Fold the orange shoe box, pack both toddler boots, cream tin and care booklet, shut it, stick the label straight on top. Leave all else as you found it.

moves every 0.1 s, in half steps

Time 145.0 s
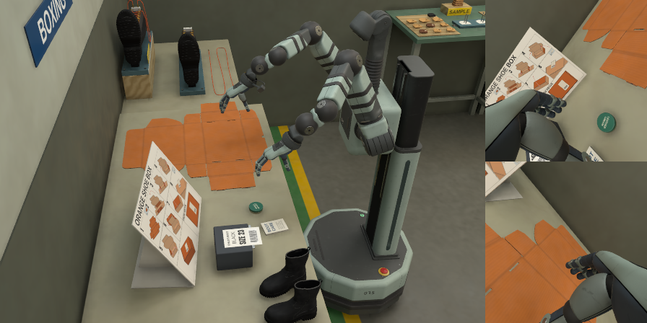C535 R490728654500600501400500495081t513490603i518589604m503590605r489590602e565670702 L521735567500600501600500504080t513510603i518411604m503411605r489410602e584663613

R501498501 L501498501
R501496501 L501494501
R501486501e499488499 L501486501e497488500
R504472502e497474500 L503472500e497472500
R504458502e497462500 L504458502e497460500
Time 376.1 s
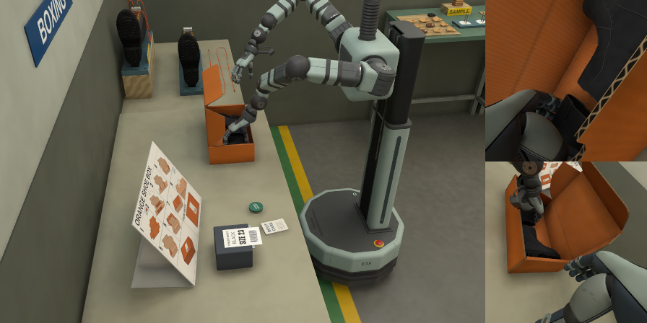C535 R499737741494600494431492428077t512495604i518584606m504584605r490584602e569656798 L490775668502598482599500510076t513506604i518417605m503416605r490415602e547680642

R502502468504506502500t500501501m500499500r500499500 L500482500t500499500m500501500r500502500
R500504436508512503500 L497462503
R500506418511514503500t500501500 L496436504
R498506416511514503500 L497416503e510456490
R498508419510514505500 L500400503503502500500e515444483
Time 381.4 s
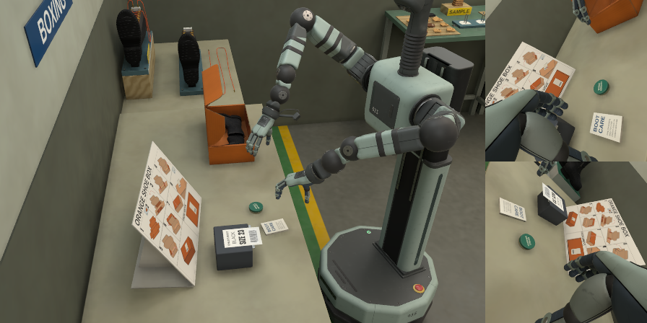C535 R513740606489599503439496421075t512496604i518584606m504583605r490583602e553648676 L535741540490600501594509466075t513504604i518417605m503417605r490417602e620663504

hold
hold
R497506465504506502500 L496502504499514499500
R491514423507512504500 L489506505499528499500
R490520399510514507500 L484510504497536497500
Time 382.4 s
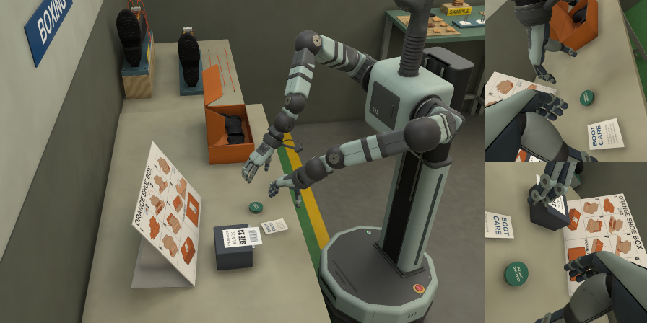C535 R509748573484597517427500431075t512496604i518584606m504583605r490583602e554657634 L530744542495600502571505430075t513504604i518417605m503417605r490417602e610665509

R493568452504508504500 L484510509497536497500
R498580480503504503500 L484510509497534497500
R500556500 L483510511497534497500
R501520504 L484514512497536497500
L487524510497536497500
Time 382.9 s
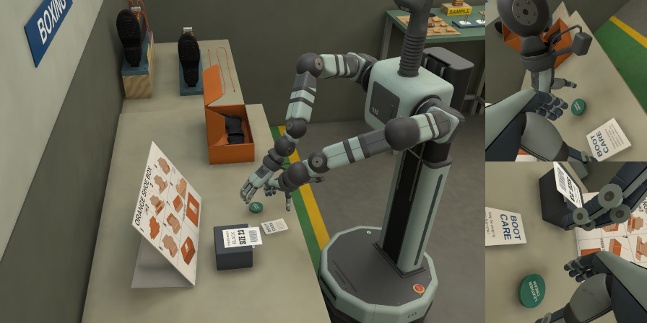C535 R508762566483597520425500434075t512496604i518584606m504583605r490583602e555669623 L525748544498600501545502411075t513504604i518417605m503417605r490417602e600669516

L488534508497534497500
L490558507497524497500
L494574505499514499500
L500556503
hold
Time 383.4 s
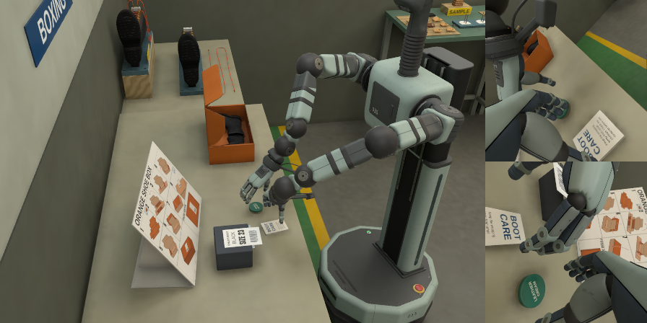C535 R508762566483597520425500434075t512496604i518584606m504583605r490583602e555669623 L523762545500600500528500404075t513504604i518417605m503417605r490417602e591680523

hold
hold
hold
hold
hold
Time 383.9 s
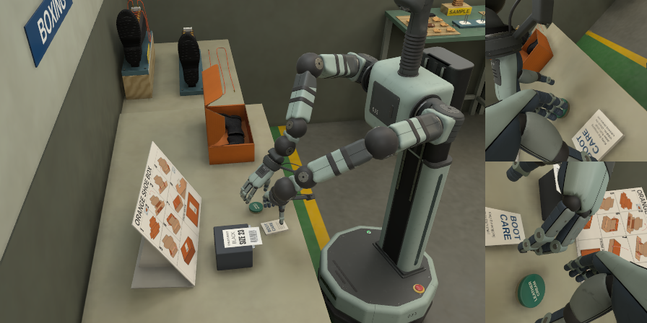C535 R508762566483597520425500434075t512496604i518584606m504583605r490583602e555669623 L523762545500600500528500404075t513504604i518417605m503417605r490417602e591680522

L500498503
hold
hold
hold
R503524500 L501526501
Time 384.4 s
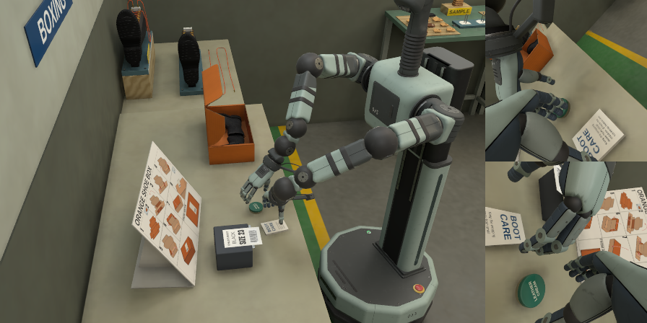C535 R508762566483597520425500434075t512496604i518584606m504583605r490583602e555669623 L522762545500600500528500404075t513504604i518417605m503417605r490417602e591680523

R506550497 L501554501500498500500
R504558499 L501560501
R500546500 L501546501
R501534501 L503534503
R503524503 L503524503
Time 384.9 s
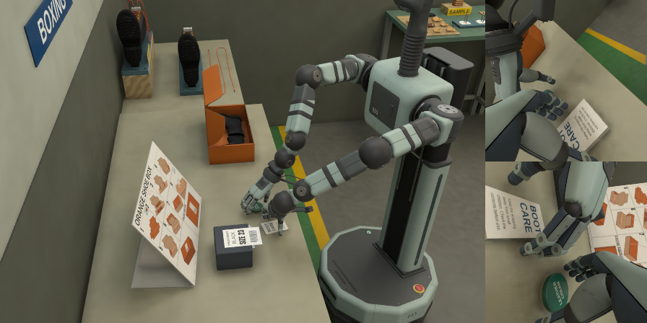C535 R508775565483597520425500434075t512496604i518584606m504583605r490583602e554678620 L522775545500600500529500404075t513504604i518417605m503417605r490417602e589690524

R503512503 L504512502
hold
L503500503
hold
Rt500502500m500499500r500498500 Lt500498500i500504500m500502500r500502500
Rt500505500i500496500m500495500r500495500 Lt500494500i500507500m500505500r500506500
Rt500505500r500495500 Lm500506500
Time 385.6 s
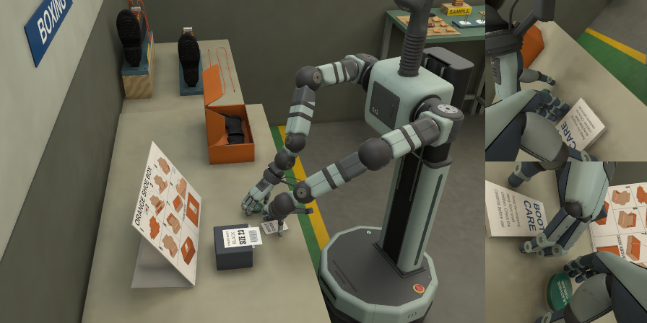C535 R508776565483597520425500434072t512497604i518583606m504582605r490581602e554680620 L522776545500600500529500404070t513502604i518420605m503418605r490419602e589691524

Rt500505500m500495500r500495500 Lt500495500i500507500r500506500
Rt500505500i500497500m500495500r500495500 Lt500495500i500507500m500506500r500505500
Rt500505500i500497500m500495500r500495500 Lt500495500i500507500m500506500r500505500
Rt500505500i500497500m500495500r500495500 Lt500495500i500506500r500505500
Rt500505500i500497500m500495500r500495500 Lt500495500i500506501m500505501r499505500
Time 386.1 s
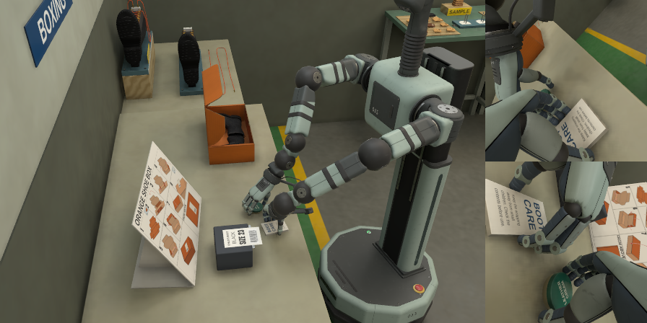C535 R508776565483597520425500434057t512506604i518577606m504573605r490573602e554680620 L522776545500600500529500404054t513495604i518430605m503426605r490428602e589691524

Rt500505500i500497500m500495500r500495500 Lt499500500i500501500m500505500r499505500
Rt500504500i500497500m500495500r500495500 Lm500505500r500505500
Rt500504500i500497500m500495500r500495500 Lm500505500r501500500
Rt500504500i500497500m500495500r500495500 Lt500499500m500505500r500499500
Rt500499500i500497500m500500499r500495500
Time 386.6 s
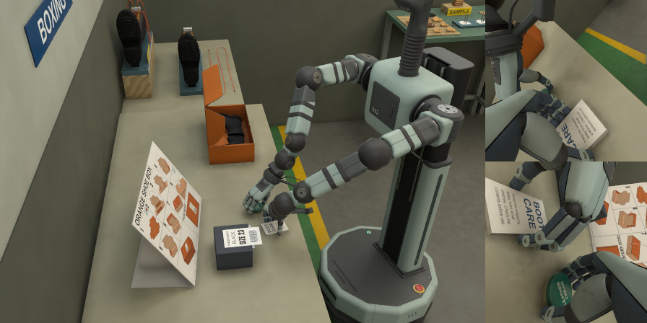C535 R508776565483597520425500434048t513509605i518572606m504568606r490566602e554680620 L522776545500600500529500404053t512496604i518430605m503431605r490430602e589691524

Ri500497500r500495500 Lt500495500i500503500m500501500r500501500
Ri500496500m500501500r500495500 Lt501488500i500506500m500501500
Rr500495500 Lt501482499i500509500m500503500r500502500
Ri500496499r500495500 Lm500504500r500502500
Ri500495500r500495500 Lt500483498i499510499m500506499
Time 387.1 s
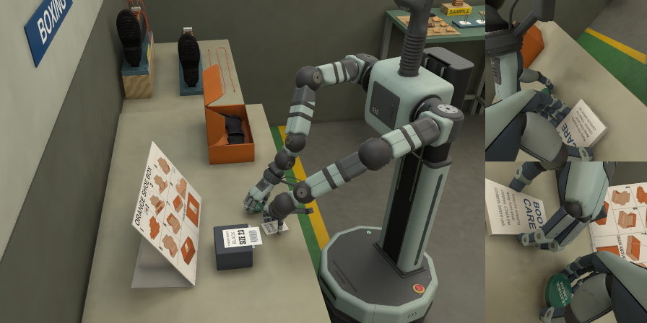C535 R508776565483597520425500434048t513508604i518567605m504569606r490559602e554680620 L522776545500600500529500404050t513494604i518431605m503431605r490431602e589691524

Ri500495500r500501500 Lt500483499r500503500
Rt500504500i500499500m500499500r500504500
Rt500511499i500497499m500497499r500505500 Li500510499
Rt501517498i500494499m500495499r500503500
Rt501517498i500491499r500500499
Rt501516498i500489499m500494499r500498499
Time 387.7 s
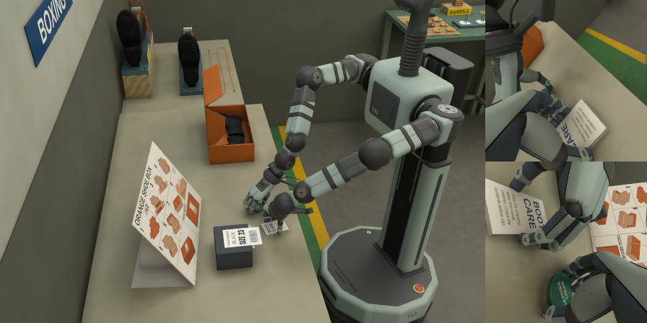C535 R508776565483597520425500434044t513511604i518566605m504568605r490562602e554680620 L522776545500600500529500404050t513494605i518432605m503431605r489431602e589691524

Rt501516498i499488498m500493499
Rr500499500
hold
hold
R501480501 L503480500
R501458501e497476514 L503458500
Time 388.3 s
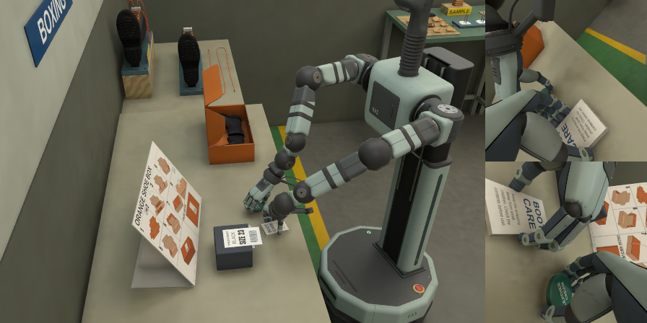C535 R508775565483597520425500434043t513510604i517565605m503567605r490561602e554679620 L522775545500600500529500404050t513494605i518432605m503431605r489431602e589690524

R501428504 L504424502499496501500
R507412513500496500500 L511404500500490500500
R519412534500486500500 L523412495500480500500e539436466
R532428560500476500500 L534436487500468500500t499483498
R542448579499468499500 L539458486500462500500
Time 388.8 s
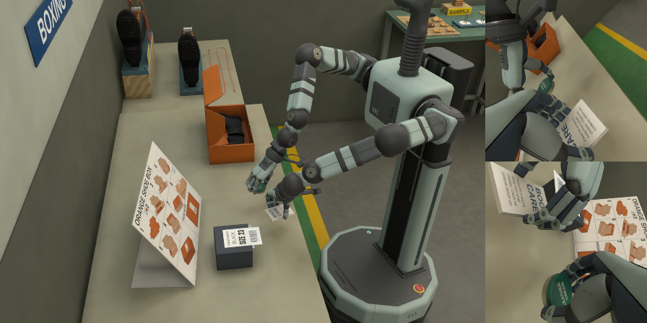C535 R510757570481596519429500429043t513510604i517565605m503567605r490561602e554661631 L525758543500600500539500408050t513494605i518432605m503431605r489431602e598674516

R546462589499466499500 L539468486500460500500
R547468593500464500500 L539476486500460500500
R547468593500464500500 L539476486500460500500
R548468592500464500500 L540476484500460500500
R548468592500462500500 L539476483500462500500
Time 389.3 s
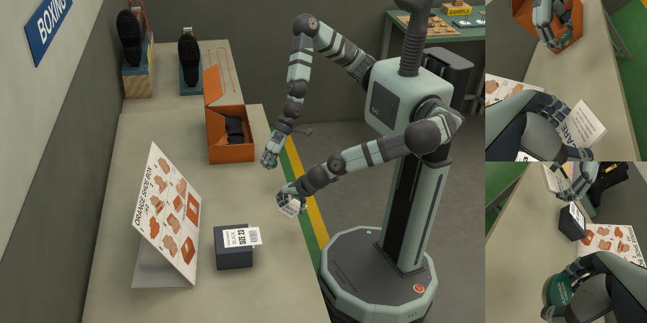C535 R523746595476596511458500409043t513510604i517565605m503567605r490561602e554646659 L536749538500600500572500430050t512494604i518432605m503431605r489431602e613666507

R547468590500462500500e516488631 L539478483500462500500
R544470585500466500500e522498625 L539478486500460500500
R528480553501478499500 L539476486499460499500
R511492520 L539476483499460499500
L539478480500460500500
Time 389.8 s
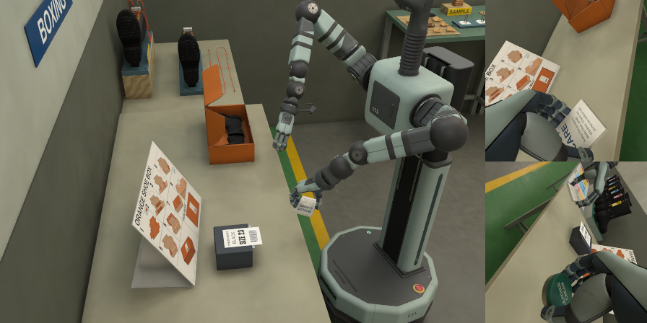C535 R531740611474597505480500402043t513510604i517565605m503567605r490561602e558644683 L546743534500600499592500460050t512494604i518432605m503431605r489431602e626661502

R500500497500500500500 L539478480500462500500
L539476483500462500500e541494491
L537476487500464500500
L524484494500476500500
hold
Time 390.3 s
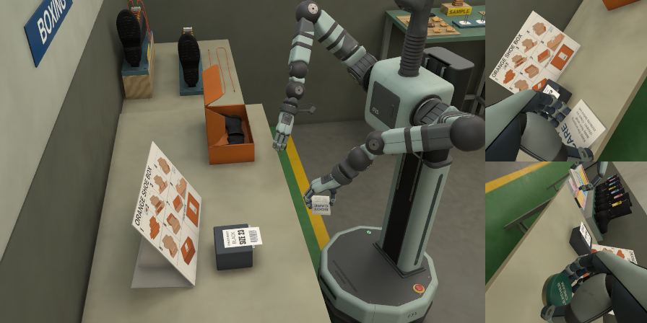C535 R531740611474597505480500402043t513510604i517565605m503567605r490561602e559645683 L555738529500600500599500490050t512494604i518432605m503431605r489431602e636659500

hold
L500500500
R501500501
hold
L504498502
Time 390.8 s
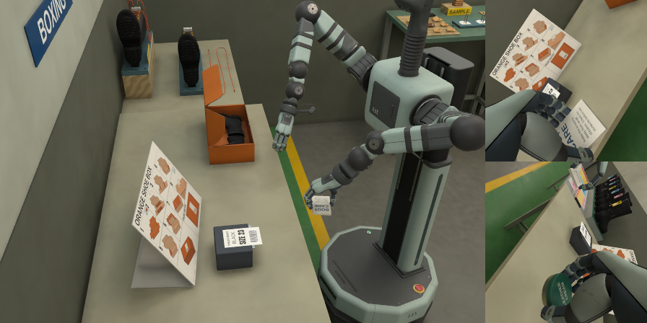C535 R531741611475597505480500402043t513510604i517565605m503567605r490561602e558645683 L555738529500600500600500490050t512494604i518432605m503431605r489431602e636659500

R503500503 L504498502
hold
hold
hold
B500497499
B501489495
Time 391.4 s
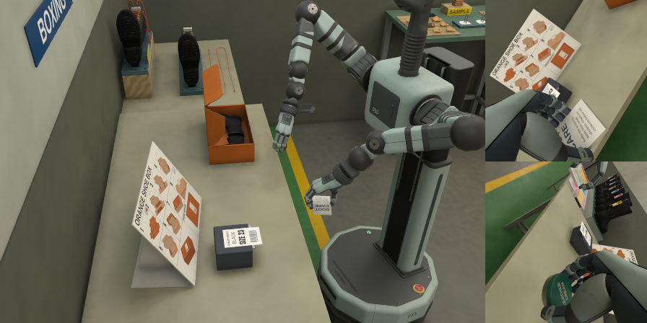C535 R531741611475597505480500402043t513510604i517565605m503567605r490561602e558645684 L555738529500600500600500490050t512494604i518432605m503431605r489431602e636659500

B503478488
B504466482
B505454476
B505445472
B506439468
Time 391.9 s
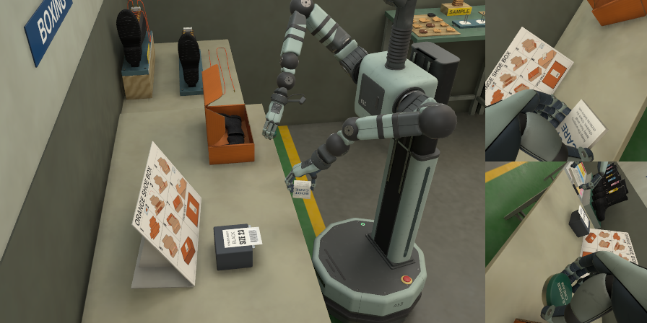C535 R522741636475597507473500404043t513510604i517565605m503567605r490561602e554645707 L540738553500600500599500483050t512494604i518432605m503431605r489431602e619659518

B506435466
B506433465
B506433465
B506435466
B506439468
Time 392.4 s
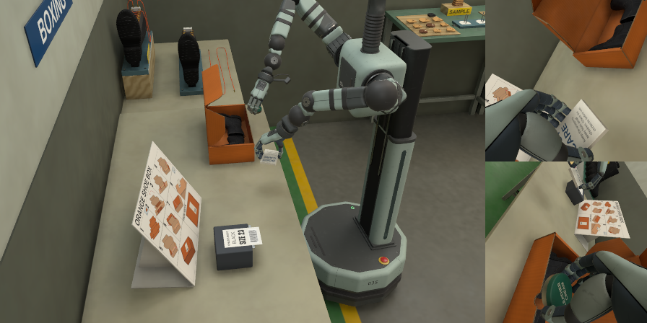C535 R510741684476597510461500408043t513510604i517565605m503567605r490561602e551645749 L518738599500600500596500471050t512494604i518432605m503431605r489431602e593659554

B505446472
B505456477
B504466482
B503477488
Rt500517498i500490499m500495499r500499500 B501489494
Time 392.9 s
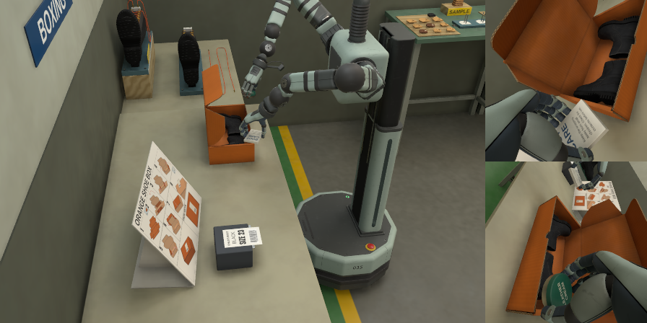C535 R506741713477597511455500411043t513510604i517565605m503567605r490561602e552645776 L507738628500600499593500464050t512494604i518432605m503431605r489431602e578659578

hold
hold
hold
hold
hold
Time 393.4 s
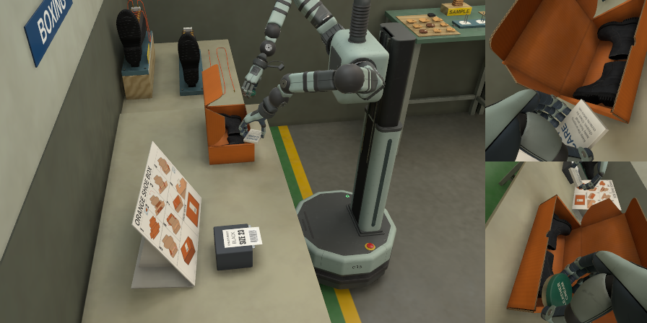C535 R506741714477597512454500411043t512510604i518565605m503567605r490560602e552645776 L507738629500600500593500463050t512494604i518432605m503431605r489431602e577659579

hold
R503498500
hold
L503498500
hold
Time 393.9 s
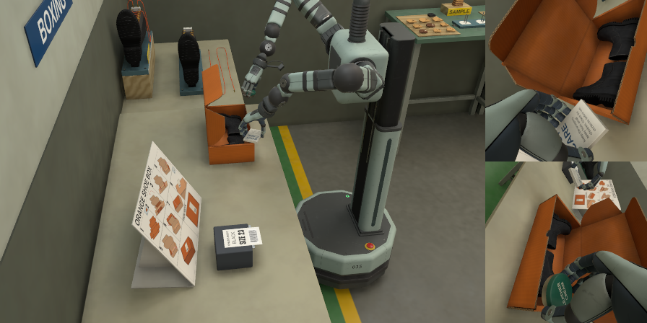C535 R506741714477597512454500411043t512510604i518565605m503567605r490560602e552645776 L507738629500600500593500463050t512494604i518432605m503431605r489431602e577659579

R500502489
R498508458500496500500
R496512429500492500500
R493516416500490500500
R483520420500488500500
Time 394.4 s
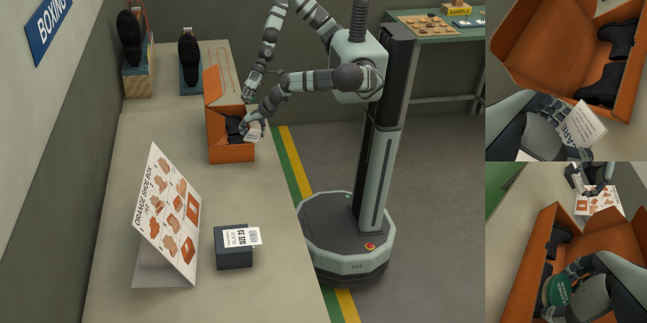C535 R505743704477597511457500410043t512510604i518565605m503567605r490560602e545645765 L507738629500600500593500463050t512494604i518432605m503431605r489431602e577659579

R468526431500482500500
R455530441499478501500
R446534449499476501500
R439536456499478501500
R435536466500482500500
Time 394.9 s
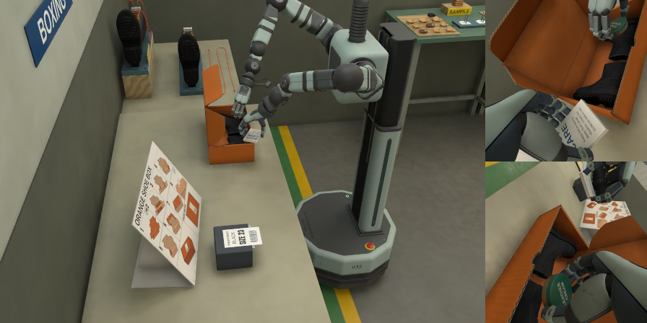C535 R493752686475597506476500403043t512510604i518565605m503567605r490560602e535655752 L507738629500600500593500463050t512494604i518432605m503431605r489431602e577659579

R433538473501488501500
R431540480500492503500
R435546484499494501500
R444558490500496500500
R461562493
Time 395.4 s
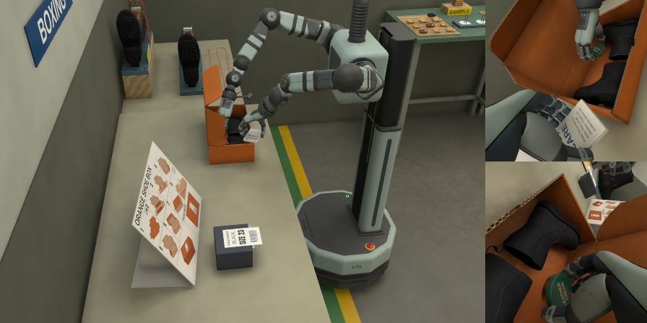C535 R475764679475597504484500401043t512510604i518565605m503567605r490560602e527672742 L507738629500600500593500463050t512494604i518432605m503431605r489431602e577659579

R479550498 Lt501483499
R494534500t502517497m501495499r500499500
R503526503
R503520503
R501512501
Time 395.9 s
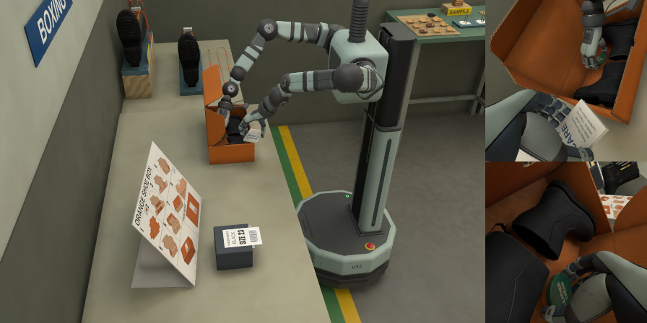C535 R473774679475597504484500401043t513510604i518566605m504567605r490560602e525681740 L507738629500600500593500463050t513494604i518432605m503431605r489431602e577659579

hold
hold
hold
hold
hold
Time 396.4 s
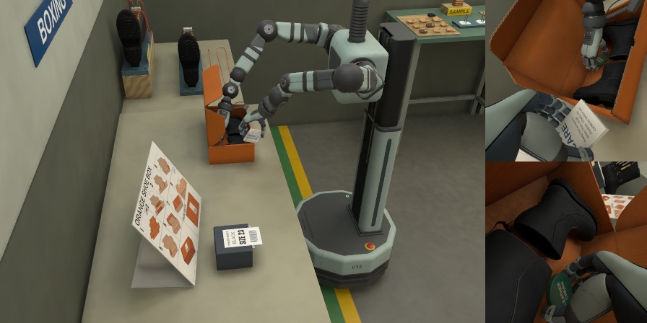C535 R473775679475597504484500401043t513510604i518566605m504567605r490560602e525681739 L507738629500600500593500463050t513494604i518432605m503431605r489431602e577659579

R501496504
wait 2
R501498501
hold
Rt500514498i499491498m500496499r500499500
Rt500506500i500496500m500498500
Rt500499500i500501500m500501500r500501500
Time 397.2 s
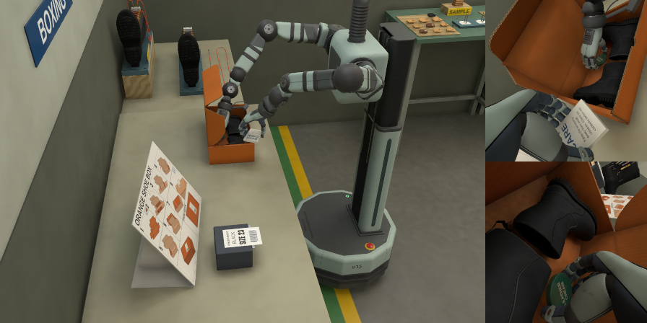C535 R472774679475597504484500401044t513510604i518566605m504567605r490560602e525681739 L507738629500600500593500463050t513494604i518432605m503431605r489431602e577659579

hold
Ri500501500m500501500r500502500
Rt500499500i500501500m500501500r500502500
Rt500498500i500502500m500502500r500503500
Rt500494500i500507500m500506500r500507500
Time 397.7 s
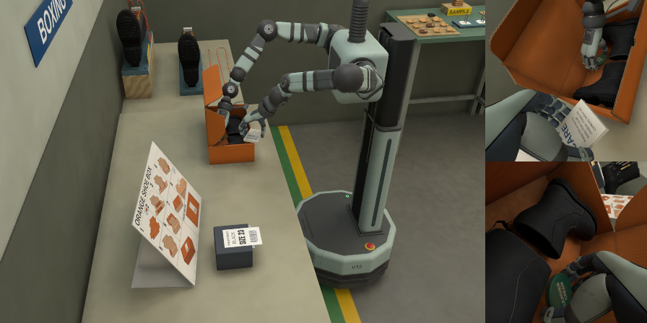C535 R472774679475597504484500401048t513508604i518568606m504569605r490562602e525681739 L507738629500600500593500463050t513494604i518432605m503431605r489431602e577659579

Rt500493500i500509500m500509500r500513500
Rt500493500i500509500m500509500r500515501 Lt499483499m501505500
Rr500512500
Rr500506500
hold
